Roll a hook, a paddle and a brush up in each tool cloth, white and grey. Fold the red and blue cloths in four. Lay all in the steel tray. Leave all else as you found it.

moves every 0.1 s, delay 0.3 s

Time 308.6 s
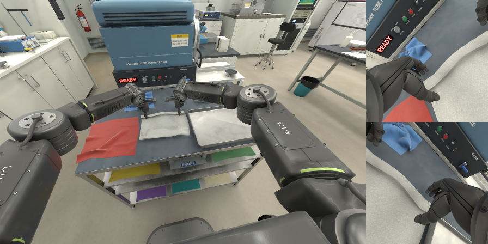C546 R494619388502599490481511598061t512503604i518577605m503576605r489577602l478576591e554555321 L448619381502599490517490402061t512497605i518424605m503424605r489424603l477424591e420558295

R500504499503500501500t500504500m500499500r500496500l500497501 L500505499503500500500t500498500m500501500r500504500l500502501
R500507500504500501500t501510500i499496500m500497500 L500507499504500500500t501492500i499505500m500502499
R500508500504500501500t500504500i500496500m500496500r500496500l500497501 L500508499504500501500t500497500i500504500m500504500l499502500
R500508500504500501500i500499500m500499500r500497500 L500508499504500501500t500497500i500503500m500504500r500502500
R500509500504500501500t500507500i500496500m500497500 L500508500504500501500t500497500i500503500m500502500
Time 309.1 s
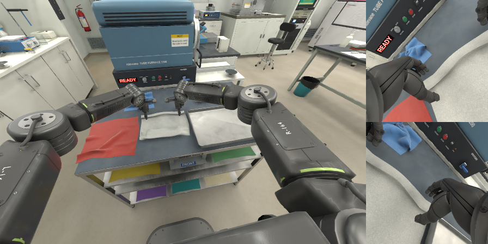C546 R494619388502600491481509598059t512504604i518575605m503576605r489575602l477576591e554556321 L448619381502600491517490402060t512497605i518425605m503425605r489425603l478425592e419558295

R500508500t500501500i500499500m500499500 L500508500t500491499i500505500m500502500
R500508500t500506500i500496500m500497500 L500508500503500500500t500500499i500501500m500501500
R500507500502500500500t500496500i500500499m500499500l499500500 L500507499t500502500i500498500
R500506499t500498500i500498500m500497500r500498500l500499500 L500507499t500502500i500499500m500502500r500503500l500502500
Rl500497500 Li500501500
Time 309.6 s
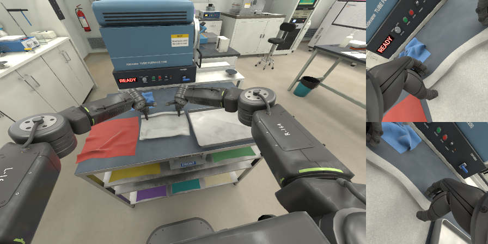C546 R494622389501600496481504598046t513512605i518571605m503572605r489571602l477573592e555557321 L448622382501600496517496402047t513490605i518431605m503429605r489428603l477427592e418560295

R501502498t500501500i500497500r500498500l500499500 L500503498t500497500i500503500m500502500l500502500
Rt500502500i500499500m500499500r500497500l500497500 Lt500497500i500502500m500501500r500503500l500502500
R501502498t500508499i500497500m500497500r500495500l500495500 L500502497t500492500i500505500m500503500r500504500l500504500
Rt501513498i500494499m500495499r500495500l500494500 Lt501487499i500508500m500504500
R501501497499500500500t501512498i500493499r500496500 Lt501488498i500509499m500505499r500504500l500504500
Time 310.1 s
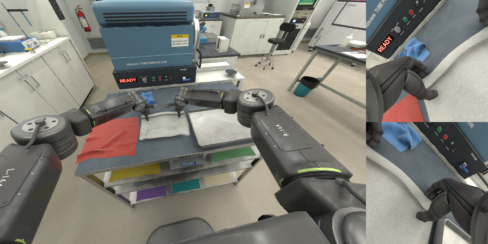C546 R494624389500600498481502598045t513511605i518568605m504570605r489569602l477571592e554559321 L448624383501600498517498402046t513489604i518431605m503430605r489431603l477430592e418561295

Rt501513497i500491499m500493499r500496500l500496500 L500502497t501487497i500511499m500507499
Rt501511498i500490499m500493500r500495500l500496500 L501502496t500493499m500505500r500506500l500505500
R500501497t500509498i500491499m500494500r500495500l500496500 Lt500492498i499512499m500506500r500506500l500505500
Rt500507499i500492499m500495500r500495500l500495500 L501502496498500500500t500493498i499512498m500505500r500506500l500506500
R500500497t500506498i500494499m500494499r500495500l500495500 Lt500493498i500511498m500505499r500505500l500505500
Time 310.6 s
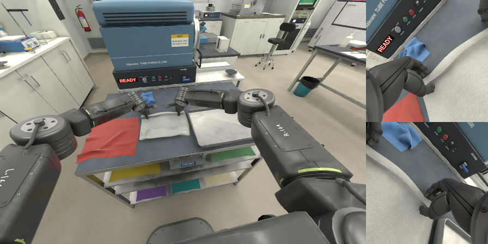C546 R494625389500600498480502598023t514527602i518561605m504564604r490562602l477563592e555559321 L448624382501600498518498402025t514473602i518435605m503437604r489437603l477435592e418561294

R501500497499500500500t500504499r500496500l500496499 L500501497t500495499i500508499m500505500r500504499l500505500
R501500497t500504499i500496499m500495499r500496500l500496499 Lt500496499i500505499r500503499
Rm500496500r500497500l500497500 L500500497i500504500m500505500r500503500l500503500
Ri500497500r500497500l500497500 L500501496t500497499m500505499r500503500l500503500
R501499498t500502500i500497500m500497501r500497500l500497500 Lt500497500i500503500m500505500r500503500l500503500
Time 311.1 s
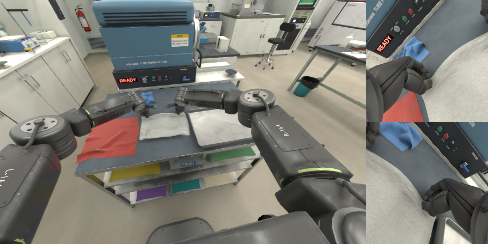C546 R494625388500600497480503598004t514537600i518551603m504556603r490555602l477556592e555559321 L448625382501600497518497402006t514464600i517449603m503443604r489445602l477444592e418561294

Rt500503500 Lt500496499i500503499r500503500l500503500
Rt500503499i499496499m500497500r500498500l500498500 L501501497499500500500i500504499m500503500r500503500l500503500
R500500498t500504499i499496499m500497499r500497500l500497500 Lt500497499i500505499m500503499r500503500l500503500
Lt500498500i500504499
Rt500502500 Lt500500501r500502500l500502500
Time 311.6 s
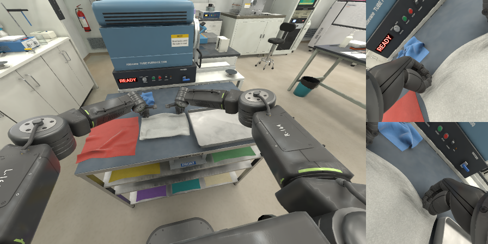C546 R494625388500600496480504598000t514539600i518548603m504552604r490550602l477552591e555559321 L448625381501600497518496402000t514460600i517451604m503449604r489450602l477448592e417561294

Rt500499501i500497500m500500501r500499500l500499500 Lt500501501i500503499m500501500
Rt500497501i500499500r500499500l500499500 Lt500504502i500501500m500500501r500502500l500502500
Rt500496502 Lt500505502
Rt500495502i500500501r500498500l500499500 Lt500506502i500500501m500499501
Rt500495502i501501501l500499500 Lt500505502
Rl500499500 Lt500504502i500499501
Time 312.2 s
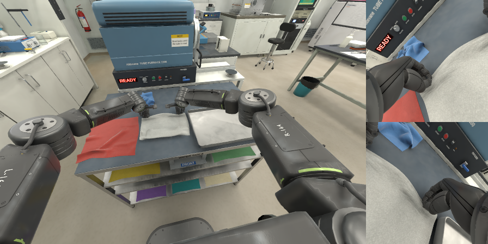C546 R494625388500600496481504598000t513538601i517548604m504550604r490547602l477549592e556559321 L448625381501600496518496402000t513461601i518452604m503451604r489453602l477452592e417561294

Rt500497501m500500501l500499500 Lr500501500l500501500
hold
Lm500501500r500501500l500501500
Rr500499500l500499500
Rt500497501 Lt500501500l500501500
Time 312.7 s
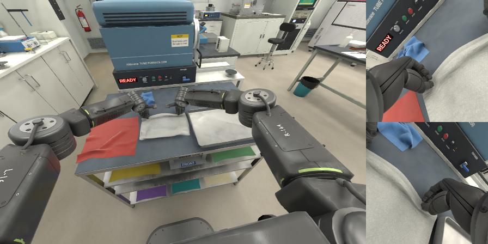C546 R494625388500600497481503598002t513534603i518548605m504550604r490545602l477548592e555559321 L448625381501600496518496402004t513468604i518452605m503450605r489454602l477453592e417561294

R500500498499500499500 L500501498499500500500e501506501
R501497498496500499500t500496501i500502500m500502500r500503500l500503500 L500498498497500500500t499503500i500498500m500499500r500497500l499497500
R501494498494500499500t500493501i500504501m500503500r500507500l500507500 L500495498494500499500t499505500i500496500m500497500r500493500l499493500
R501491498492500498500t500491501i500507501m500505500r500507499l500510500 L500492498492500499500t500508501i500493501m500494500r501492500l499491500
R500489497492500498500t500494500i500504500m500503500r500507500l500507500 L501490498491500499500t500505501i500495501m500497500r500493500
R499490494492500498500t500492500i500507500m500507500r500509500l500509500 L503490495492500499500t500509500i500492500m500493500r500491500l500492500
R498491491493500499500t500497500i500502500m500502500r500505500l500503500 L505491493493500499500t500504500i500497500m500497500r500495500l501495500
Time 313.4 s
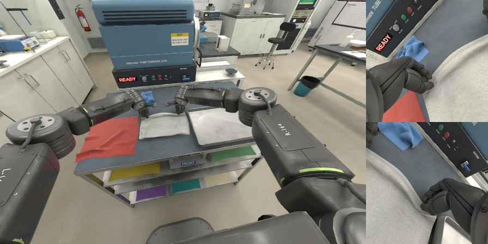C546 R494622388501600494481507598008t513530604i518550605m504551605r490548602l476549592e555557321 L448622381501600494518494402008t513470604i518450604m503449605r489452602l477451592e418560294

R498492490493500499500t500493500i500507500m500506500r500508500l501507500 L506492492493500499500t500508500i500493500m500493500r500492500l501492500
R498493490494500499500t500491500i500508500m500508500r500509500l501508500 L506493492494500499500t500508500i500492500m500492500r500492500l500491500
L504495493r500493500
Rl500504500 L502497495
L501498497499500499500
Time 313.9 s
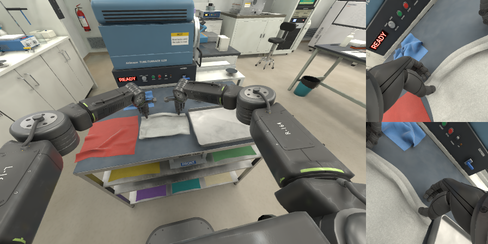C546 R494619386503599485481516597023t513522604i518557605m503557605r490557602l476559592e553556321 L449619379503599484518484403024t512479604i518442605m503442605r489442602l477441592e420558295

hold
hold
hold
R501501495 L500501497
R502503491 L500503496
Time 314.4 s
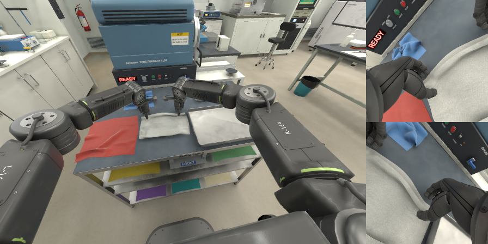C546 R493618384504598480481520596040t513513604i518565605m503565605r490566602l477568592e553555321 L450618378504598480517479404040t512486604i518434605m503434605r489434602l477433592e421558296

R503504488 L500505495
R503505487 L501505495
R502505490 L501506496
R502506493 L501506496
R501506495 L500506497
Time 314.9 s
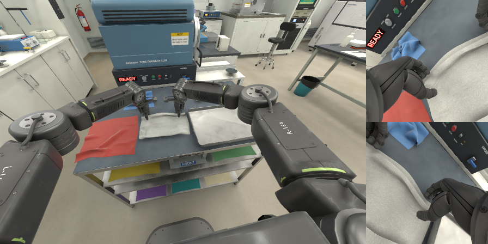C546 R494619382504598480481520596040t513513604i518565605m503566605r490566602l477568592e554555321 L450619377504598480517479404040t512486604i518434605m503434605r489434602l477433592e420558295

R500506497 L500505497
R500504500 L500503500
R499502503 L499503502
R498502506 L499502504
R498502508 L498502506
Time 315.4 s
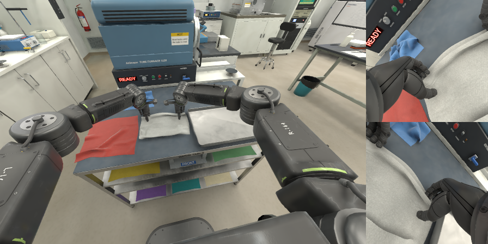C546 R494621380504598480481520596040t513513604i518565605m503566605r490566602l477568592e556556321 L450621376504598480517479404040t512486604i518434605m503435605r489434602l477433592e419559295

R498501509i500503500 L498502507
R498501509i500505500 L498502507m500498501
R498501509i500506500m500502501 L498501507i500495501
R498501509i500507501m500503501 L498501507i500494501m500496501
R499500509 L498501508i500493501
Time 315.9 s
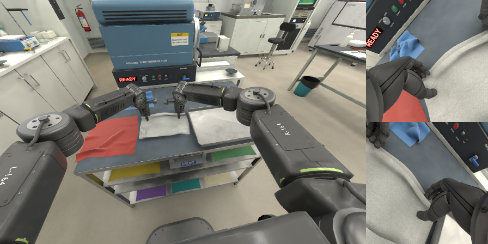C546 R494621383504598480481520596037t513513604i518562605m503564605r490566602l477568592e554557321 L450621379504598480517479404037t512487604i518438605m503436605r489434602l477433592e421560296

R499501509i500507501m500504501 L498502507i500493501m500496501
R499501507 L499502505i500492501m500496501
L499502503
Ri500507500 Li501491501m501495501
Li501490500
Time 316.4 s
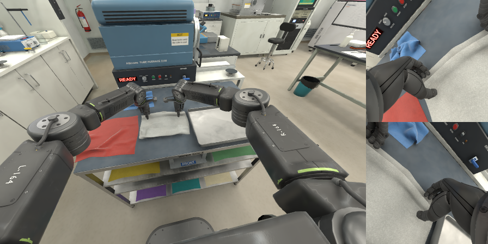C546 R493621386504598480481520596039t513513604i518564605m503565605r490566602l477568592e550558321 L449621382504598480517479404037t512487604i517438605m503436605r489434602l477433592e425561298

Lm500495501
Li500490500
Li500490500
L500502500501500501500t500502500i500488500m500493501r500498500l500498500
R500499499505500501500e506494501 L500500499505500502500
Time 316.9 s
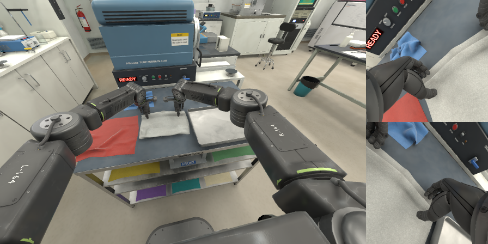C546 R493621387504598480481520596040t513513604i517566605m504566605r490566602l477568592e549559321 L449621382504598480517480404039t512487604i518436605m504435605r489434602l477433592e426561298

R501498497510500502500 L501498497510500502500i500488500m500493501
R501498496513500502500m499502500 L500499495513500502500m500494501
R502499495514500503500i500501501m499500500 L501500493513500502500e476494491
R501500494513500503500i500497500m500499500 L501501492513500502500i500502500m499498500e480495492
R500502494511500503500t500502500i500498500m501497500r500498500l500498500 L502502493512500502500t500499500i500502500m499501499r500502500l500501500
R501502495508500502500i500497499 L501501494i500505500m500505499
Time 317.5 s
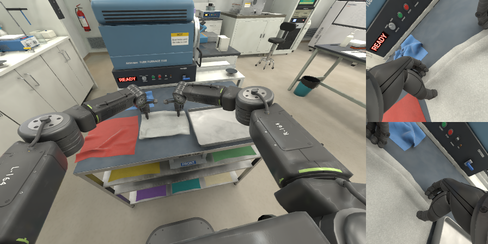C546 R493621386502599490481511598044t513513604i518571605m503568606r490566602l477568592e553557321 L449621381502599489518489402050t512488604i518424605m504429606r489432602l477431592e422560296

R500501496t500503500i500495500m500496500r500497500l500497500 L502501495t500497500i500508500r500503500l500503500
Ri500495500 L501500496i500506500m500505500
R501500497t500504500i500495500m500496500r500497500l500497500 L501500496t500496500i500505500m500505500r500504500l500504500
Rt500501500i500499500m500499500 Li500505500m500505500r500503500
R501499497t500505499i500497499m500498499r500496500l500497500 L500500496t500496500i500505500m500505500r500504500l500504500
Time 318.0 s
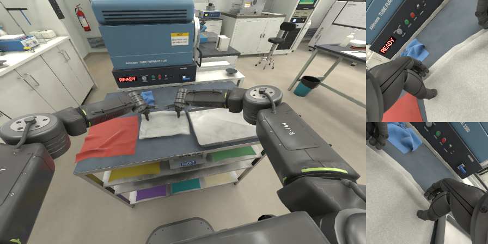C546 R493622386499600502481498598037t513515604i517566605m503563606r490564602l477565592e558556321 L450622380500600501518502402043t512487604i518431605m503432605r489435602l477433592e415559293

R500499497t499501500i500498500m500497500r500498500 Lt500497500i500505500m500504500
R500499497t500501500i500499500m500499500r500497500l500497500 L500499496t500496500i500505500m500505500r500504500l500504500
R500499497t500506499i500497500m500498500 L501499497i500504500
Rt500503500i500496500m500496500r500496500l500496500 L501499496i500501500m500501500r500504500l500504500
R501499497t500503500i500496500 Lt501492498i500503499m500502499r500504500l500504500
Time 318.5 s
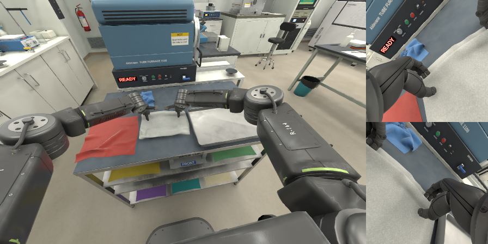C546 R493622385499600502481498598029t513519604i517561605m503559605r490560602l477561592e559556320 L450622379500600502518502402031t513482604i518438605m503439605r489440602l477438592e415559293

Rt500502501i500496500m500495500r500496500l500496500 Lt500496500i500504500m500504500
R501499497i500496500m500497500r500498500l500498500 L500499497t500497500r500502500l500502500
Rt500503500i500496500m500497500r500497500l500497500 L500499496t499499501i500503501m500504501r500503500l500503500
R501500497t500501500i501500500m500499500r500496500l500496500 Lt500497500i500504500m500503500
Rt500507498i500498499m500498499r500495500l500495500 L501499496t500499500i500501500m500501500r500505500l500505500
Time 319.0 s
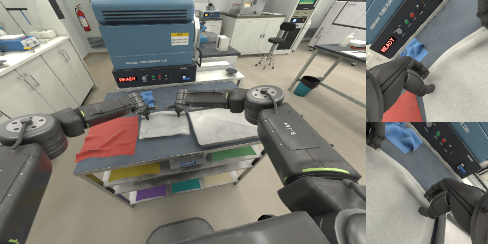C546 R493622384499600502481498598019t513523604i517556605m503554605r490554602l477556592e559556320 L450622378500600501518502402019t513475604i517443605m503444605r489445602l477443592e414558293

Rt500501500i500498500m500499500r500499500l501500500 Lt501493498i500504499m500503499r500505500l500505500
Rt500503500i500499500m500499500r500498500l500498500 Lt500499500i500501500m500501500r500502500l500502500
Rt500507498i500496499m500498499r500498500l500498500 Lt500493498i500505499m500502499r500502500l500502500
Rt501515494i500492497m500495498r500497500l500497500 L500500499t501488496i500507498m500503499l500502500
Rt501514495l500498500 Lt500501500i500501500m500501500r500499500l500499500
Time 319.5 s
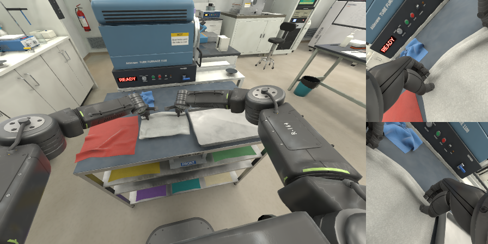C546 R494622384499600502481498598012t513527604i518552605m503552605r490550602l477552592e560556320 L450622377500600502518502402011t513471603i517448605m503448605r489451602l477449592e413558292

Rt501508497i500496499 Lt499507502i500497501m500499501r500496500l500496500
Rt501505499r500499500l500499500 Lt499509503m500498501
Rt500503499i499497500m500499500r500499500l500499500
R500499499t500501500i499498500m500499501r500498500l500498500
Rt500498501i500499500m500500501
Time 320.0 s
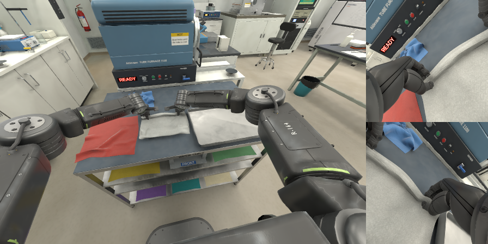C546 R494622384499600502481498598000t513537601i518548603m503548603r490547602l477549592e560556320 L450622377500600501518502402006t513469603i517450605m503450605r489450602l477449592e413558292

Rt500498501r500498500l500498500 Lt500499500
Rt500497501 Lt500499500
Rt500497501i500501500
Rt500497501i500501501
Rt500497501
Ri500501501
Rm500500501l500499500
Rm500501501l501500500 Lt500497499i500501500m500501500r500504500l500504500
Rt500499501r500503500l500503500 L500499498t501492498i500503499m500502499r500506500l500506500
R500499498i500499500m500501500r500505500l500504500 Lt500499500i500501500m500501500r500503500l500503500
Rl500504500 L500499497t500497500i500501500m500501500r500503500l500503500
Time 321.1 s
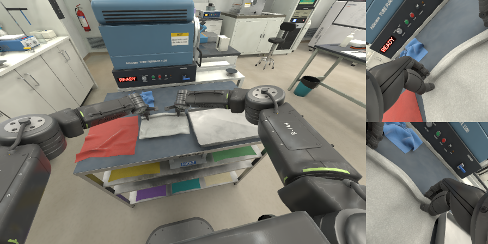C546 R494622384499600502481498598005t513531604i518549605m503547604r490544602l477546592e560556320 L450622377500600501518502402012t512473605i517448605m503449605r489448602l477446592e413558292

Lt500494498i500503499m500502499
Lt500501500i500499500m500501500r500499500l500499500
Lt500498500i500501500m500501500r500502500l500502500
Rt500501500r500498500l500498500 Lt501495498i500503499m500502499
Rt500506498i500497499m500499499r500494500l500494500 Lt501491497i500505499
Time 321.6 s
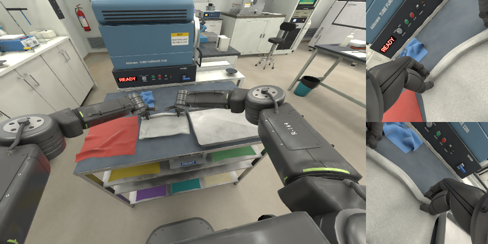C546 R493622384499600502481498598006t513530605i518549605m503549605r490549602l477550592e560556320 L450622377500600501518502402006t513468604i517450605m503450605r489453602l477452592e413558292

Rt501510497i500495499m500497499 Lm500502499
Rt501512496i499494498m500497499 L501500498i500504499
hold
R501500498r500499500 Lm500502500
Ri500495498 L500500498
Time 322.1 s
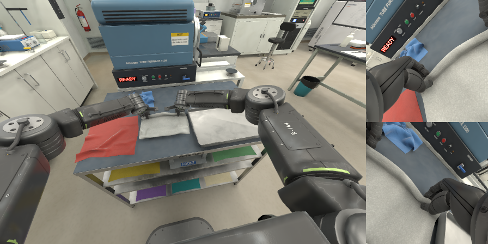C546 R493622384499600502481498598000t513534603i518546605m503547605r489545602l477546592e560556320 L450622377500600502518502402000t513464603i518452605m503452604r489455602l477454592e413558292

Rm500498499 Lr500501500
Rt501508497 Lt500493497i499505498m500503499l500501500
hold
hold
Lt501493498
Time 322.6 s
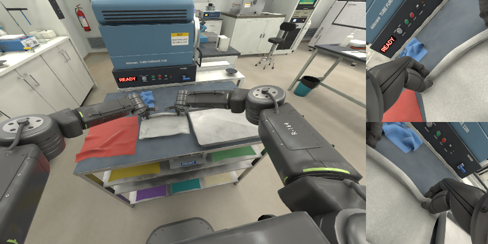C546 R494622383499600502481498598000t513536603i518547605m503546604r490543602l477544592e560556320 L450622377500600502518502402000t513464603i518452605m503452605r489456602l477454592e413558292

hold
R500499499
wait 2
R500496498501500500500 L501496497501500500500
R501492496 L501492496502500500500
R501489495502500500500 L501489494
R501487494502500501500 L501487494503500500500
R501487494503500501500 L501486494
R501487495 L501486495503500501500
R501487495503500500500 L501486495
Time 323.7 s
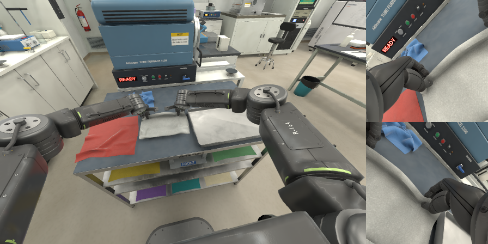C546 R494621383499600503481497598000t513536603i518547605m503546604r490543602l477544592e561555320 L451621376500600503518503402000t513464603i517452605m503453605r489456602l477455592e412558292

R501487495 L501487494502500501500
R501490496
hold
L500497498
hold
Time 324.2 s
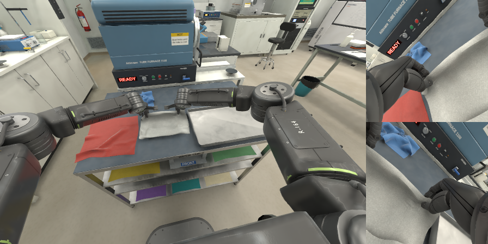C546 R494616381499600506481494598000t513536603i518547605m503546604r490543602l477544592e564553320 L451616374499600506518506402000t513464603i517452605m503453605r489456602l477455592e409555290

hold
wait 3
R501494495501500501500 L501494494501500500500e497494498
R502488491502500501500 L502488490502500500500
R502483487e509490498 L503484485
R503481486502500500500e508487498 L503482483502500500500
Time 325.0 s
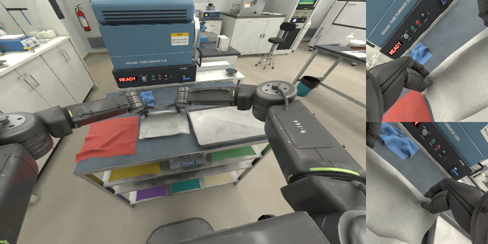C546 R494615381499600507481493598000t513536603i518547605m503546604r490543602l477544592e564552320 L451615374499600506518507402000t513464603i517452605m503453605r489456602l477455592e409555290

R503481486502500500500 L503481483502500500500
R503482486502500500500 L504482482502500501500
R503484483502500500500 L504484481502500501500
R504486480502500501500 L505486479502500501500
R504488477502500501500 L504488477502500500500
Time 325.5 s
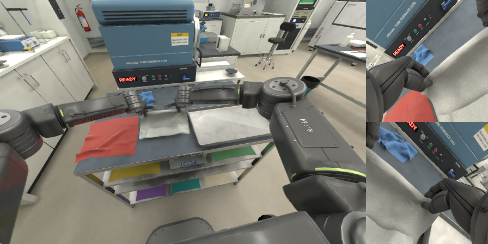C546 R495610378498600509481491598000t513536603i518547605m503546604r490543602l477544592e567549319 L452610370499600509518509402000t513464603i517452605m503453605r489456602l477455592e405551288

R505489477502500501500 L504489476502500500500
R504490476502500500500 L505489476502500500500
R505491476502500500500 L504490476502500500500
R505495476502500500500e508495497 L505494476502500500500
R505499475502500500500 L505499475502500500500
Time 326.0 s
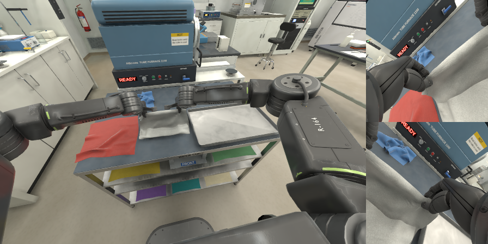C546 R496604370497599512481488597000t513536603i518547605m503546604r490543602l477544592e572546318 L453605362498599512518512402000t513464603i517452605m503453605r489456602l477455592e401549285

R505503475502500500500 L505503475502500501500e493499494
R505504474502500500500 L505505475502500501500
R505505475502500500500 L505505475502500501500
R505506475502500501500 L505506475
R505509477 L505509476501500500500
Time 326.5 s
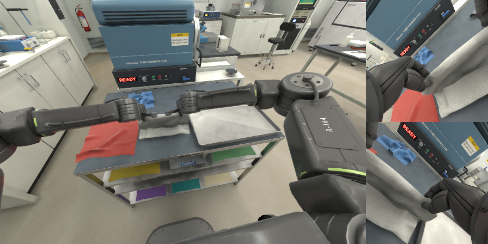C546 R498603362497599515481485597000t513536603i518547605m503546604r490543602l477544592e576545317 L455603353498599515518515403000t513464603i517452605m503453605r489456602l477455592e398548282

R504512478e504505499 L504512478e499500499
R504514480 L504514480e500496500
R504515481 L504515481e501496501
R504516481e498501501 L504516481
R504516482e497498501 L504516482
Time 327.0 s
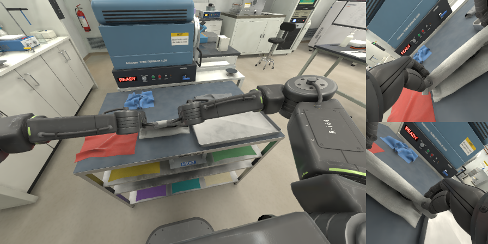C546 R500605353496598517481482597000t513536603i518547605m503546604r490543602l477544592e579546316 L457605344497598517518517403000t513464603i517452605m503453605r489456602l477455592e396549280

R503515484e496498501 L503515485
R502514488 L502514488
R502513491 L501513491
R502512493 L502512492
R502513493 L502513492
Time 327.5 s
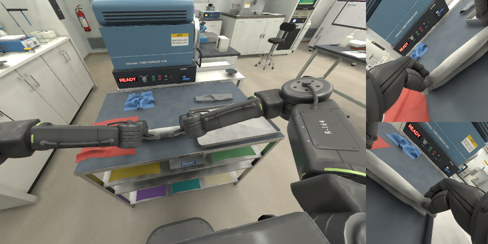C546 R501612347496598517481482597000t513536603i518547605m503546604r490543602l477544592e579548316 L458612338497598517518517403000t513464603i517452605m503453605r489456602l477455592e396550281

R501512493 L502512493
R501509494 L501509495
hold
hold
hold
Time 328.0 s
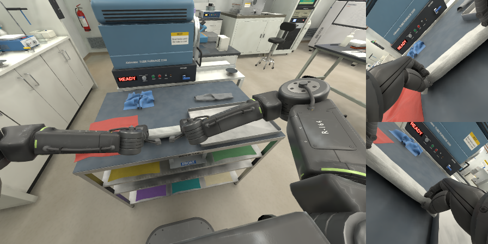C546 R502616344496598517481482597000t513536603i518547605m503546604r490543602l477544592e579549316 L459616335497598517518517403000t513464603i517452605m503453605r489456602l477455592e396552281

hold
R500502499498500499500t501510496i500494498 L500502498498500500500t501491496i500507498m501503499e500496501
R500504498495500499500t502513494i499492497m500497499 L501504498496500499500t501488495i500508498m501504499
R500506497493500498500 L501506497493500499500i500509497m500504498
R500506497492500499500i499492497 L501507497492500499500m500504498
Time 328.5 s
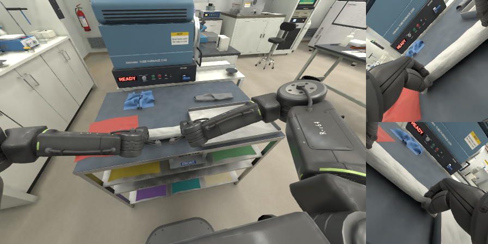C546 R502617343496598517481482597000t513536603i518547605m503546604r490543602l477544592e578550316 L459617334497599517518517403000t513464603i517452605m503453605r489456602l477455592e396553281

R500505497493500498500t502509497i500494498m501499500r500501500l500501500 L501505497492500499500t501492497i500506498m500502499r500499500l500499500
R500503497493500499500t501499500i500499500m500503501r500505500l500505500 L501503497493501498500t500501500i500501499m500499500r500495500l500495500
R501501497493500499500t500492501i500504500m500506501r500507500l500508500 L501501497493501498500t499508501i500497500m500496500r500493500l500492500
R501500497493500499500t500492501i500503500m500504500r500506500l500505500 L500500496493500498500t499508501m500497500l500495500
R501500497493500498500t500489501i500508500m500507500r500508500l500508500 L500500496493500499500t499511501i500493500m500493500r500493500l500493500
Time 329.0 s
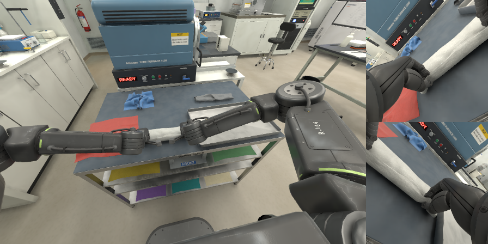C546 R502620342498600509481490598000t512536603i517547605m503545604r490543602l477545592e578550316 L459620333498600509518510402000t513464603i518452605m503453605r489456602l477455592e397553281

R501500496493500498500t500495501i500503501m500503501r500504500l500504500 L501500496493500499500t500505501i500497501m500497501r500497500l500497500
R500501496492500498500t500493500i500507500m500506500r500507500l500507500 L501500497493500499500t500507500i500494500m500494500r500493500l500493500
R501501496492500499500t500498500i500502500m500502500r500503500l500503500 L501500497492500499500t500503500i500497500m500497500r500497500l500497500
R501501495493500499500t500496500i500505500m500505500r500505500l500505500 L501501495493500499500t500505500i500496500m500495500r500495500l500495500
R502501494493500499500t500498500i500502500m500502500r500502500l500502500e500496500 L501501494493500499500t500502500m500498500r500498500l500498500
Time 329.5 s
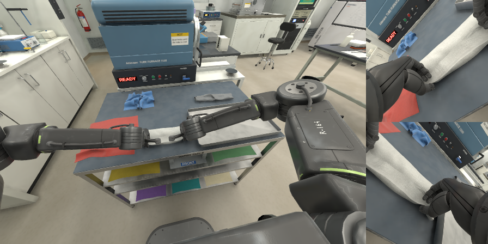C546 R502621341500600500481500598015t513525604i517553605m503553605r490553602l477555592e578549317 L459621332500600500517500402015t512474604i518447605m503447605r489447602l477445592e396552281

R501501493494500499500t500496500i500503500m500503500r500503500l500503500e499497500 L501501492493500499500t500503500i500497500m500497500r500497500l500497500
R501501492494500499500t500498500e498495501 L501501492493500499500e502497500
R501501492494500498500t500497500i500503500m500503500r500503500l500503500e498498501 L501502492494500499500t500503500i500498500m500498500r500498500l500498500e501498500
R502501492494500498500i500502500m500502500e500498500 L502501492494500499500e500496502
R502502491495500499500 L502502491495500499500i500499500r500499500
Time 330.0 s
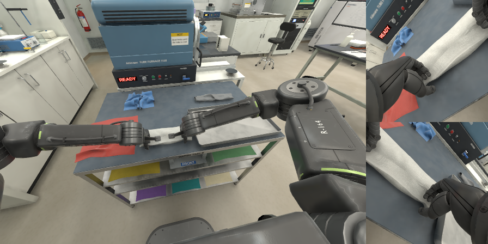C546 R502621339501600490481510598025t512521604i517558605m503558605r489558602l477560592e578548316 L459621330501600490517490402025t512479604i518442605m503442605r489441602l477440592e397551281

R503502490496500499500 L502502489
R503502489 L502502488
R503502488i500498500 L502503488498500499500
R503502487 L503503487e500497500
R502502487498500500500i501497500 L503503487498500500500e501495501
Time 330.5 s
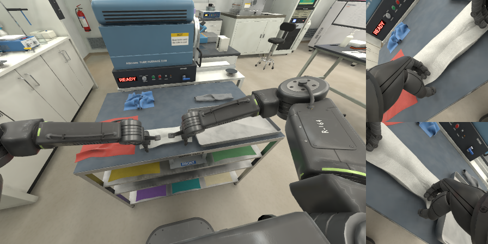C546 R503622336503599484481516597030t512518604i517562605m503561605r489561602l477563592e578548317 L460622328503599484517484403030t512482604i518439605m503440605r489439602l477438592e397550282

R503502487 L503503486498500500500i499502500e503493502
R503502487i501496500 L503503486498500500500e503492502
R503502487498500499500i500497500 L503502487
R503502488 L502502487497500500500i500500501m500503501
R503502488498500499500 L502502487
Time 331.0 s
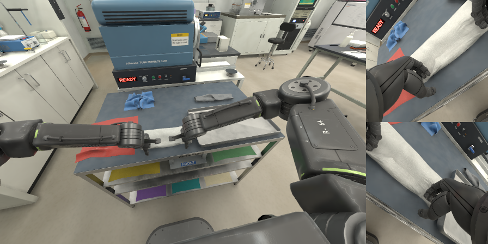C546 R504622332503598483481517597031t512518604i518562605m503561605r489561602l477563592e579548316 L461622324503598483517483403031t512482604i518440605m503438605r489439602l477438592e397549281

R502502488 L502503487i501502500m500501500
R502502490 L502504489i501505499m500499499
Li501507499
Ri500495500 Li500508499m500499500
Li499508499
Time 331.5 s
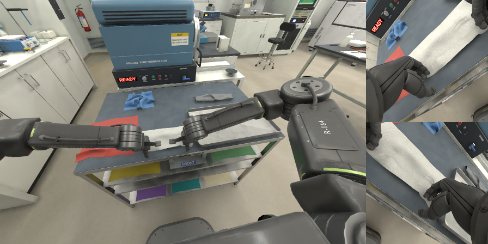C546 R504621328503598481481519596031t512518604i518562605m503561605r489561602l477563592e579548316 L462621320503598481517481403032t512482604i517434606m503440606r489439602l477438592e397547281

Ri500494499
Ri500493499
Li499507500
hold
R500499498t500498500i500498500m500502500r500502500l500502500e500497500 L499500496499500500500t501502500i499504500m500498500r500497500l500497500
